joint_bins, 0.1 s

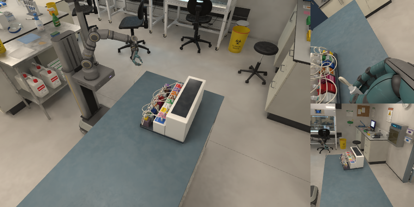R joints -35 19 8 93 122 -77 31, 516 159 1089, 93 -13 -35, -31 -80 -51, 8, tips 13 28 104, 20 49 105, 5 49 106. Torso joints 525. Base. Camera 1287 -908 1977, -35 59 -72, 86 50 -1

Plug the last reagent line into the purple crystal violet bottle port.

132 142 124 118 118 137 130 0 128 128 128 128 128 128 128 128 128 128 128 128 128
